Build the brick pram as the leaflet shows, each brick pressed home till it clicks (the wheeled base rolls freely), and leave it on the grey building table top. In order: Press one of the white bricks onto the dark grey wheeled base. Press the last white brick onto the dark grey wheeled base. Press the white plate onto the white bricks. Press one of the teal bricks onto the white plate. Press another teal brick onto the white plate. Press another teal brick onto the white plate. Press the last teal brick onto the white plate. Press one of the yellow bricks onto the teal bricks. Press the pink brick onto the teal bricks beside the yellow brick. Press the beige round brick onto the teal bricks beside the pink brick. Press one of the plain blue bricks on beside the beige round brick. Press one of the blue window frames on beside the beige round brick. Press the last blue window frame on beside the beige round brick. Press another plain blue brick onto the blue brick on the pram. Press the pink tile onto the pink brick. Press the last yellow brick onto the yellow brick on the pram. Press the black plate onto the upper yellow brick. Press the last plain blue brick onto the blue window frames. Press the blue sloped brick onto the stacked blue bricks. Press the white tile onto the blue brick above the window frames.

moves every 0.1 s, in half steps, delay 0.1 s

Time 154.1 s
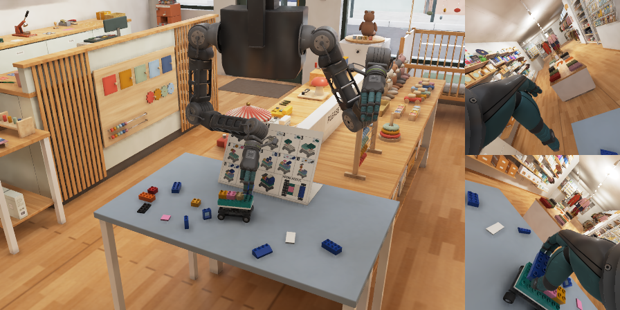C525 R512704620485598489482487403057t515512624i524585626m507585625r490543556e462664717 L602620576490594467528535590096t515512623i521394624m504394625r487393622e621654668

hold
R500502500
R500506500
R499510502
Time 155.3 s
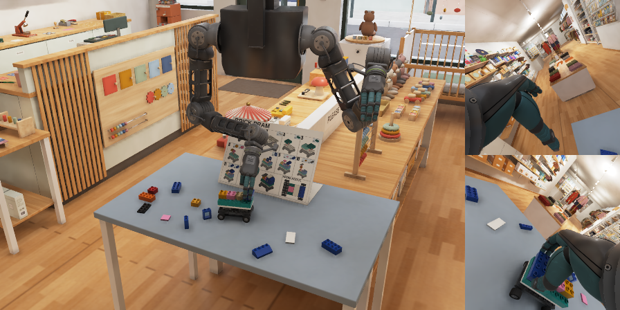C525 R512710621487599489480486403057t515512624i524585626m507585625r490543556e462665719 L602620576490594467528535590096t515512623i521394624m504394625r487393622e621654668

R497502501
hold
R496500500
hold
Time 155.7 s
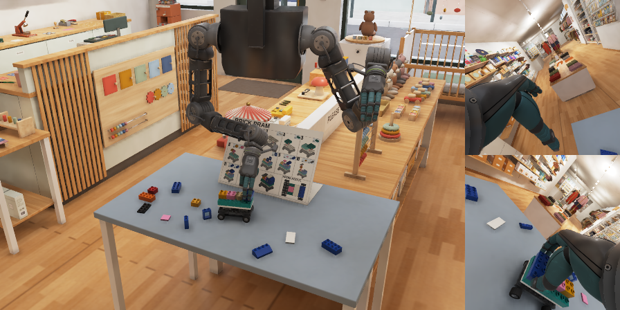C525 R512711621487599489480486403057t516512624i523585625m506584625r490543556e462665719 L602620576490594467528535590096t515512623i521394624m504394625r487393622e621654668

R497502498
R496502495502500497500t501535491m500482496
R494504494507500488500
R492506495512500481500
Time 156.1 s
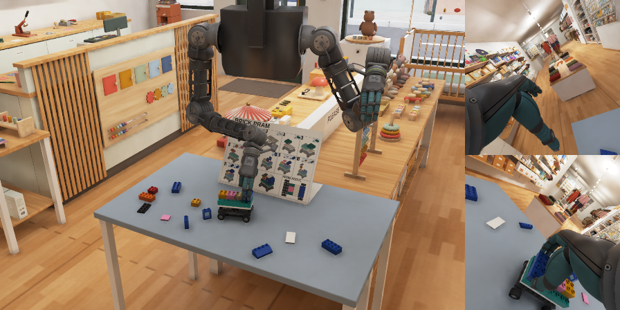C525 R511711620489599490479488403057t516512624i523585626m507584625r490543556e461665719 L602620576490594467528534590096t515512623i521394624m504394625r487393622e621654668

R490508496515500479500
R492508497514500481500
R494510501
R495514504
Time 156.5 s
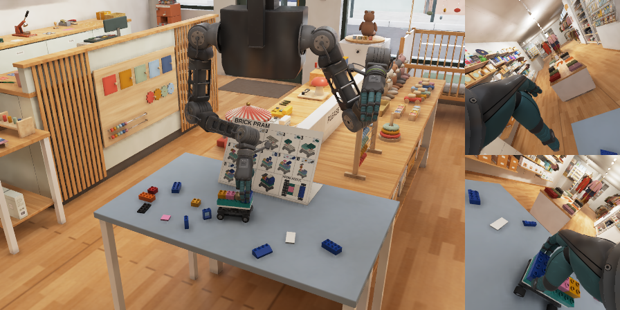C525 R510712620503600500479500402057t515512624i523584626m507584625r490543556e459664719 L602620576490594467528535590096t515512623i521394624m504394625r487393622e621654668

R497518508
R497522508
R497526508
R496530510
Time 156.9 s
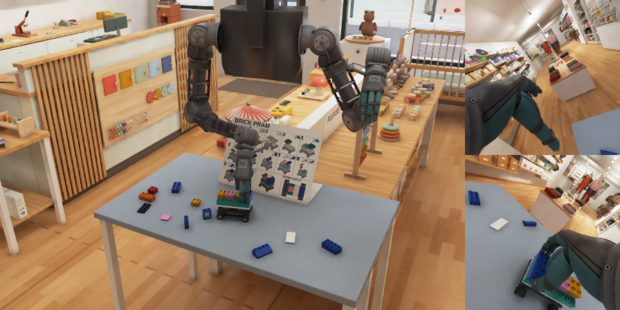C525 R510712620503600499479499402057t515511624i523584625m507584625r490543556e459664719 L602620576490594467528535590096t515512623i521394624m504394625r487393622e621654668

R497532512
R496532514
R495536516
R495538516
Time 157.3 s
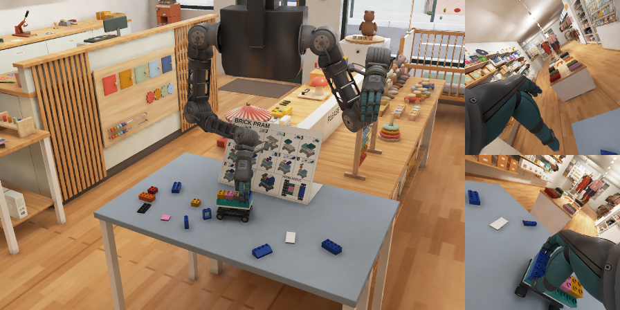C525 R510713620504600498479499402057t515511624i523584625m507584625r490543556e459664720 L602620576490594467528535590096t515512623i521394624m504394625r487393622e621654668

R502500504502500501500
hold
R506494499
R501500498
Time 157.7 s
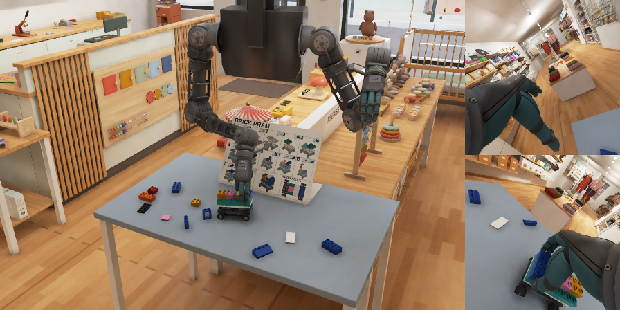C525 R510714620503600499479500402057t514512624i523584625m507584625r490543556e459665720 L602621576490594467528534590096t515512623i521394624m504394625r487393622e621654668

hold
hold
hold
hold
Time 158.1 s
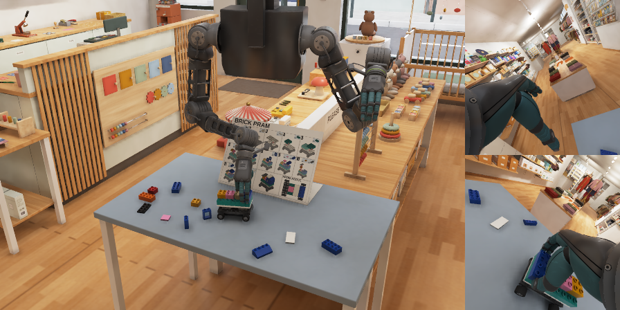C525 R510714620503600499479499402057t514512624i523584625m507584625r490543556e459664720 L602620576490594467528535590096t515512623i521394624m504394625r487393622e621654668

R501500498503500499500t503529495i499486499m499486498
R501502498t501511499i500495500m500494499
Rt500499500i500501500m500501500
R499498502t500497500i500503500m500503500
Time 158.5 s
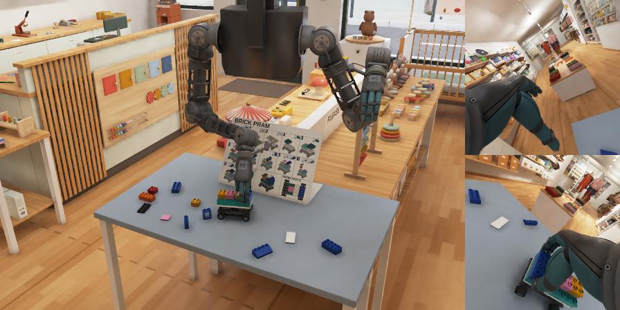C525 R510714620504600500479501402059t515510624i523584626m507584625r490543556e459664719 L602620576490594467528535590096t515512623i521394624m504394625r487393622e621654668

R501494503t500496500i500505500m500505500
R500490500t500486500i500513500m500513500r500498504
R500476500t500489500i500509500m500509500r500499505
R494460499500496500500t500494500i500503500m499503500r500499505
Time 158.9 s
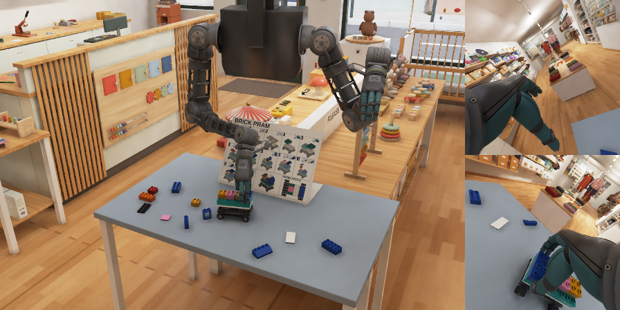C525 R510712620504600500479501402078t515501624i523595626m507594625r490542558e459664719 L602620576490594467528535590096t515512623i521394624m504394625r487393622e621654668

R467462496500486500500t500501500r500499505
R433476494500476500500i500498500r500499505
R408490492500468500500r500499504
R402496491500464500500r500499502e392468499
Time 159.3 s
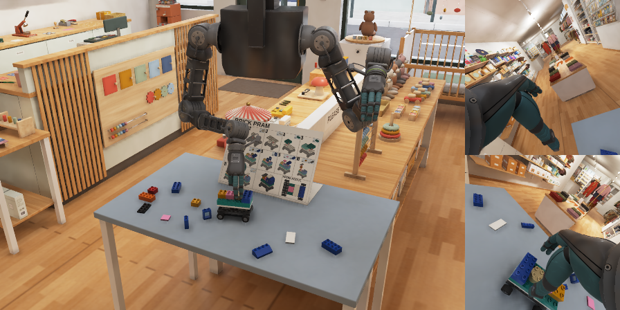C525 R501706619504600500491501400080t515499624i523594626m506594625r490541565e452663720 L602620576490594467528535590096t515512623i521394624m504394625r487393622e621654668

R400500490500464500500
R399504489501466498500
R413520493501466498500
R429536493501468498500
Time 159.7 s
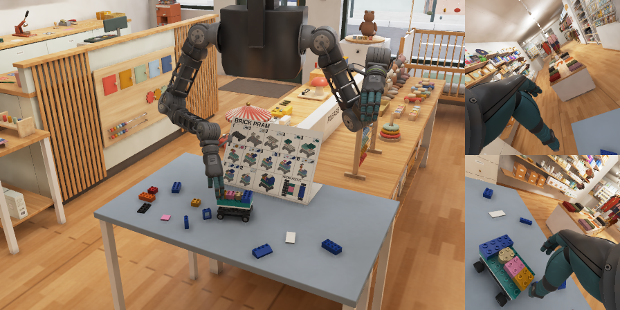C525 R481706618503600501516501401080t515499624i523594626m506594625r490540566e431656720 L602620576490594467528535590096t515512623i521394624m504394625r487393622e621654668

R455550496501474498500
R475554499500478500500
R492550502500482500500
R497540501500486500500
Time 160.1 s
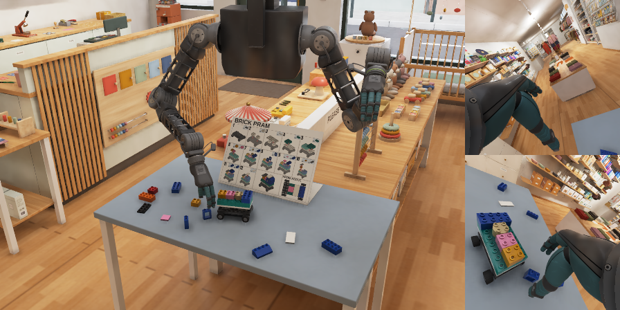C525 R473715617503600502533501405080t515499624i523594626m506594625r490540566e421650718 L602620576490594467528535590096t515512623i521394624m504394625r487393622e621654668

R500522500
hold
R500500500
hold
R498502499t500506500i500495500m500494500
R498514499t500512500i500489500m500488500
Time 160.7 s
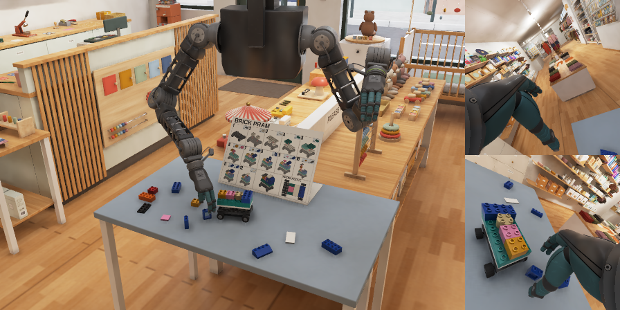C525 R472720617503600502538501408080t515499624i523594626m506594625r490540566e421650717 L602620576490594467528535590096t515512623i521394624m504394625r487393622e621654668

R498528496500502500500t500512500m500488500
R498532499t500512500i500490500m500488500
R500526500t500511500i500489500m500488500
R500514500t500510500i500489500m500489500
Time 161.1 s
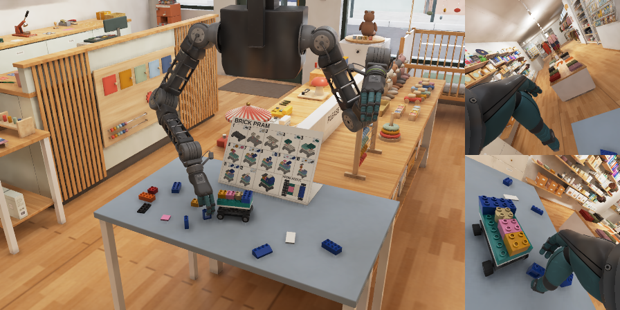C525 R472724616503600502538501407054t515512624i523582626m506581625r490540566e423651716 L602620576490594467528535590096t515512623i521394624m504394625r487393622e621654668

Rt500509500i500494500m500495500
Rt500502500i500495500m500496500
Rt500503500m500498500
Rt501502499i500496499m500497499
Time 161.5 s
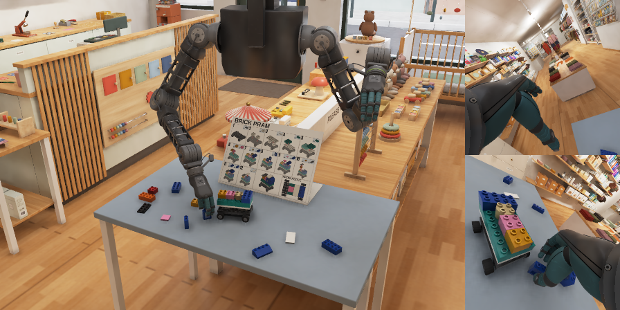C525 R472726616503600502538501407034t515523624i523572626m506571625r490540566e423651716 L602620576490594467528535590096t515512623i521394624m504394625r487393622e621654668

Rt500504500i500494500m500495500
Rt500504500i500494500m500495500
Rm500496500
Rt500504500i500494500m500495500
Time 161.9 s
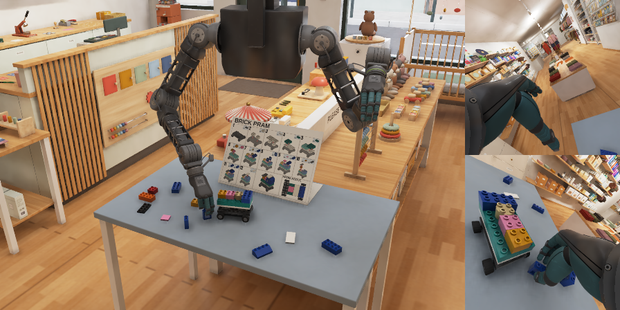C525 R472726616503600502538501407023t515526624i523565626m506565625r490540566e423651716 L602620576490594467528535590096t515512623i521394624m504394625r487393622e621654668

Rt500504500i500494500m500495500
Rt500504500i500494500m500495500
Rt500504500i500494500m500495500
Rt500499500i500494500m500495500
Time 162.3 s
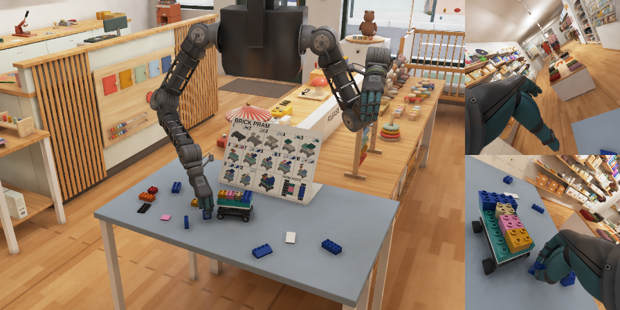C525 R472726616503600502538501407014t515530624i524559626m506559625r490540566e423651716 L602620576490594467528535590096t515512623i521394624m504394625r487393622e621654668

Rt500505499i500496499m500498499
Rt502517495i498493497m500495497r500500498
Rt503528490i498490495m500491495r500500497
R500498500t504529488i497487494m499488494r500500497
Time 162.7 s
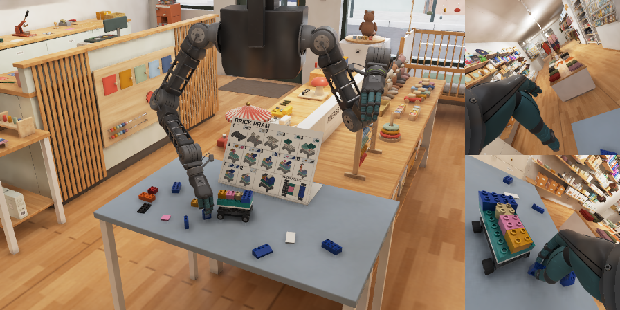C525 R472726616503600502538501407011t515531624i524556626m506558625r490540565e423651716 L602620576490594467528535590096t515512623i521394624m504394625r487393622e621654668

R500482500500502500500t503528489i497485494m499487494r500500497
R500462500502508501500m499486493r500500497
R504440498506516501500i497484493r500500497
R509426496508524503500r500500497
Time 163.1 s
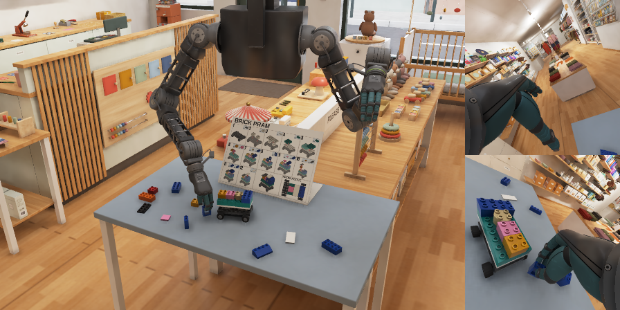C525 R471721617503600503534502406010t515532624i523556626m507558625r490540561e423651717 L602620576490594467528535590096t515512623i521394624m504394625r487393622e621654668

R518416494511530502500
R526416495512532503500i497486494r500501498
R543424491512534503500
R561440489511534502500t505528488r500501498
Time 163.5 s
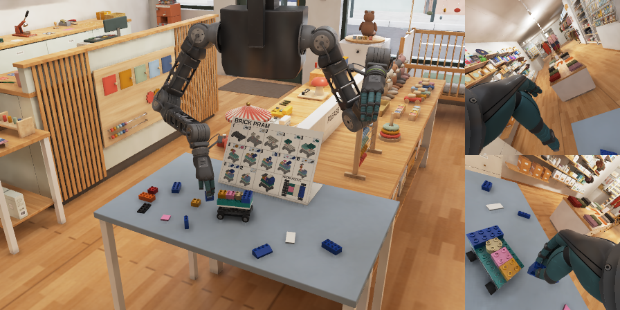C525 R476704616503599510513510401009t514532624i524556625m508557625r490541558e426653716 L602620576490594467528535590096t515512623i521394624m504394625r487393622e621654668

R578464487511532502500
R583486488512530500500
R577498489510528499500t504528489r500502499e571516457
R565504491509524501500
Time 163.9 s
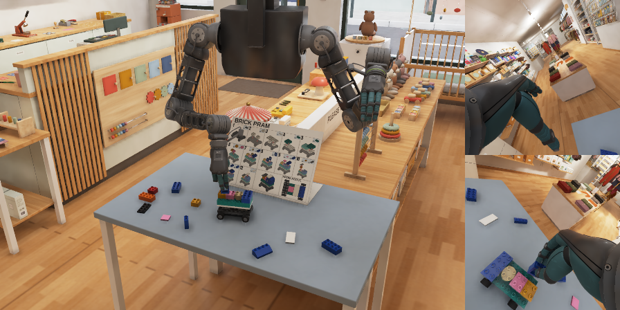C525 R491698614506598517491517402009t515532624i524556626m508558625r490542556e440658708 L602620576490594467528535590096t515512623i521394624m504394625r487393622e621654668

R544512494506516501500
R528518496503510499500
R510516499500506500500
R503506499
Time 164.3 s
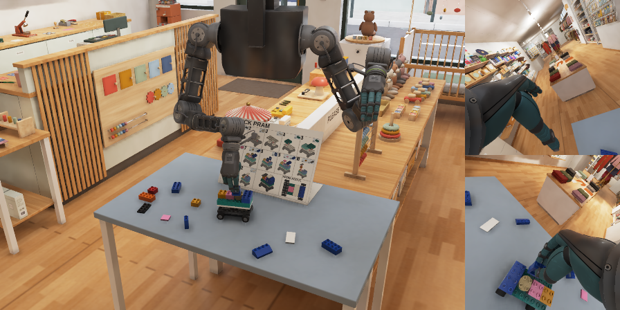C525 R500700613508598520480521404010t515532624i524556626m508557625r490543555e449660703 L602620576490594467528535590096t515512623i521394624m504394625r487393622e621654668

R500500500500500500500
hold
R500502500
R500506500499506502500
R500508500496510502500
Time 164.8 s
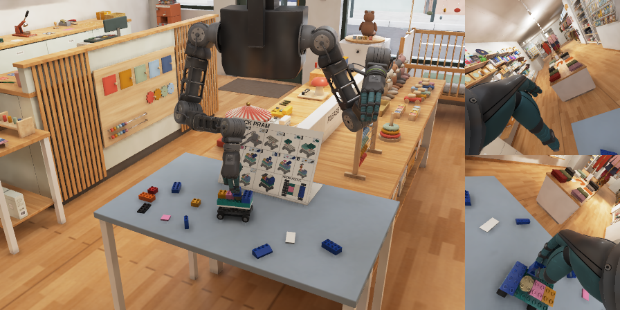C525 R500701613508598520479521405010t515532624i524556626m508557625r490543555e450660703 L602620576490594467528535590096t515512623i521394624m504394625r487393622e621654668

R500510500497510501500
R500512500
R500512500
R500512500
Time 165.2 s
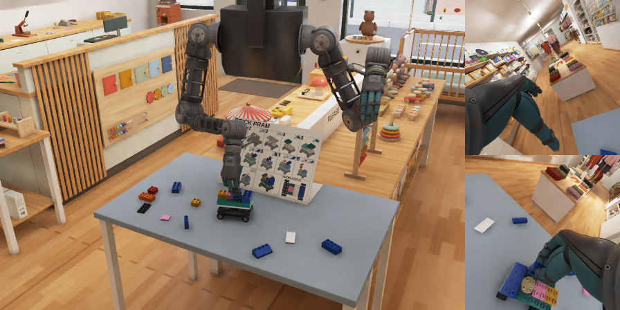C525 R500703612509598518473520406010t515532624i524556626m508557625r490543555e451660704 L602620576490594467528535590096t515512623i521394624m504394625r487393622e621654668

R503512499
R503512499
R506510499
R503510499
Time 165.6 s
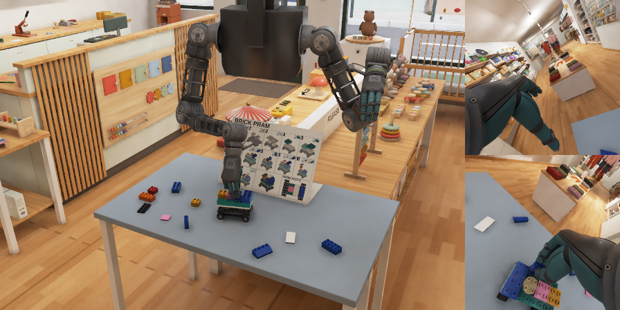C525 R501706612509598518474520406010t515532624i524556626m508557625r490543555e452660704 L602620576490594467528535590096t515512623i521394624m504394625r487393622e621654668

R500508500t505528489m497486493
R499504502
R500502504
R500502507m500488494
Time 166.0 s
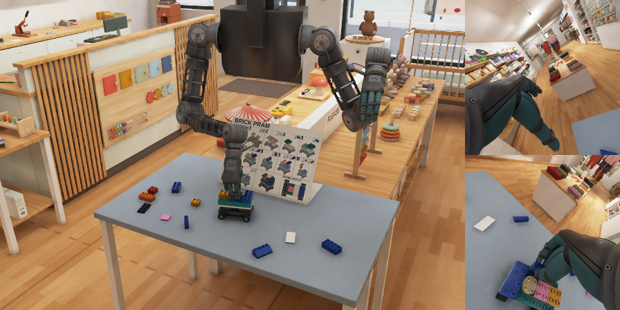C525 R501707612509598518474520406009t516532624i523557626m505556625r490543555e452661704 L602620576490594467528535590096t515512623i521394624m504394625r487393622e621654668

R502504508496500502500
R502502513485500505500
R504502517476500504500
R505504519474500505500
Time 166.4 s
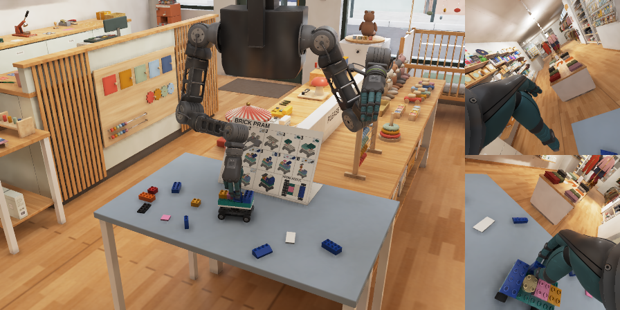C525 R501706614507599511473512404009t517532624i523557626m506556625r490543555e451661706 L602620576490594467528535590096t515512623i521394624m504394625r487393622e621654668

R502506515476500504500t502529488
R503510511486500503500
R500512507
R501516506
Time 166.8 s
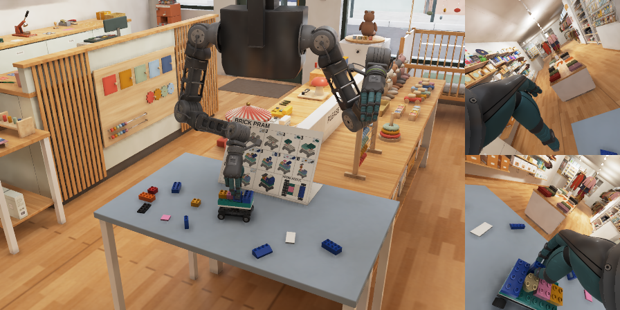C525 R501706615504600497473498404009t517532624i523557626m506556625r490543555e449662713 L602620576490594467528535590096t515512623i521394624m504394625r487393622e621654668

R500516507
hold
hold
R500510504t501528488
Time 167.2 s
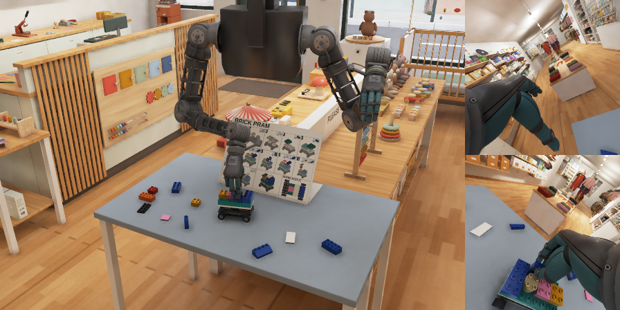C525 R501707615504600497473498404009t517532624i523557626m506556625r490543555e449662713 L602620576490594467528535590096t515512623i521394624m504394625r487393622e621654668

R501508503
R501506503
hold
hold
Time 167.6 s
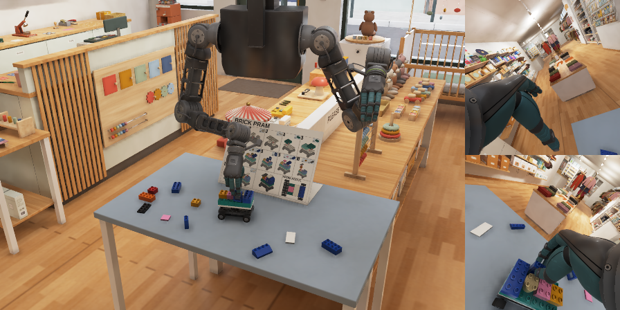C525 R501706615504600497473498404009t516532624i523557626m506556625r490543555e449662713 L602620576490594467528535590096t515512623i521394624m504394625r487393622e621654668

hold
hold
R500502504
R501496503503500499500
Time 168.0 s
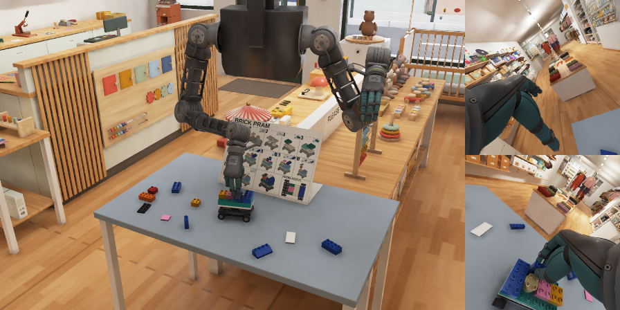C525 R501706615504600497473498404009t516532624i523557626m506556625r490543555e449662713 L602620576490594467528535590096t515512623i521394624m504394625r487393622e621654668

R499486494514496497500e494496475
R500476486523490493500
R497472479530486490500
R496476483530486490500
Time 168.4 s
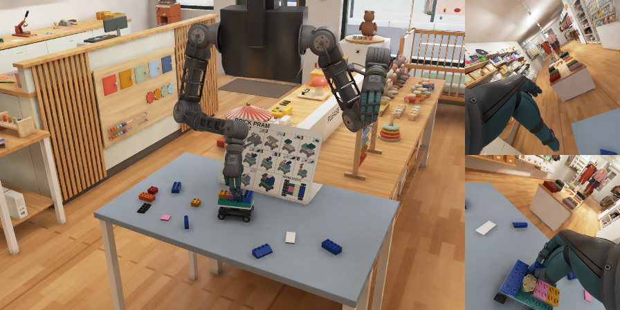C525 R501703614507599509477510403009t515532624i523557626m506557625r490543555e449661709 L602620576490594467528535590096t515512623i521394624m504394625r487393622e621654668

R499484490520492494500
hold
hold
hold
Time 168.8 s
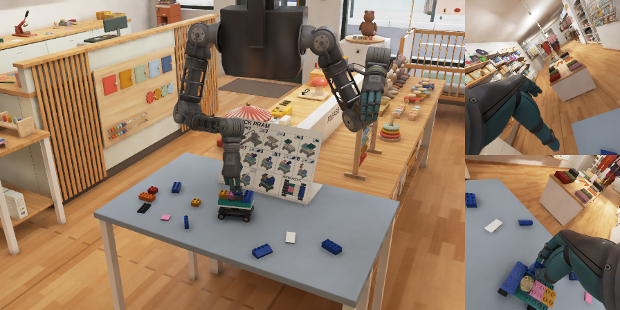C525 R501700612510597521483522404009t515532624i523557626m506557625r490543555e449660702 L602620576490594467528535590096t515512623i521394624m504394625r487393622e621654668

hold
R498504499499502502500
R499510502495506504500
R501512503494508506500
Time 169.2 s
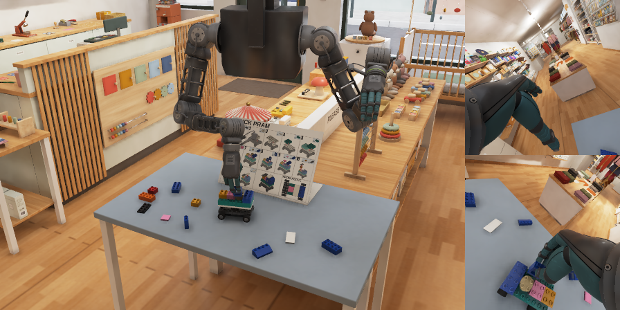C525 R501701612510597520482522404009t515532624i523557626m506557625r490543555e449660702 L602620576490594467528535590096t515512623i521394624m504394625r487393622e621654668

R502512501495506504500
R501512498
R500512500
R499512502
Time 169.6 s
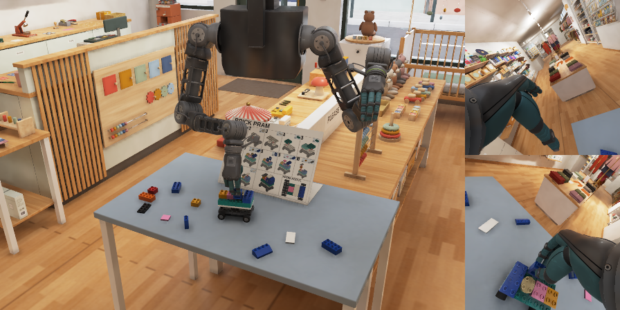C525 R501703612508598517478518404009t515532624i523557626m506557625r490543555e450660703 L602620576490594467528535590096t515512623i521394624m504394625r487393622e621654668

R500512500
R503512499
R506510499
R503510499
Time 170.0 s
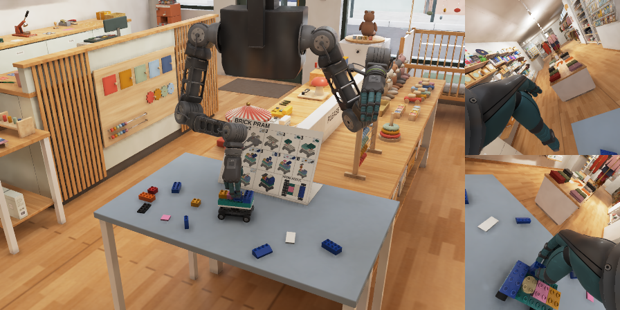C525 R501706612508598517478518404009t515532624i523557626m506557625r490543555e451660704 L602620576490594467528535590096t515512623i521394624m504394625r487393622e621654668

R502508501
R501504503
R501502506
R500502507t501528489
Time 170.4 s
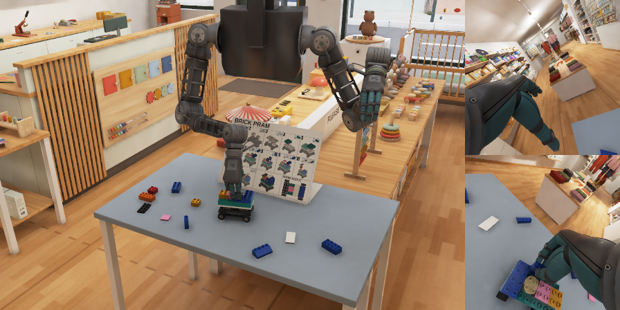C525 R502707612508598517478518404009t515532624i523557626m506557625r490543555e451661704 L602620576490594467528535590096t515512623i521394624m504394625r487393622e621654668

R500502507494500501500
R501502510483500504500
R502502515475500506500
R503502518472500506500
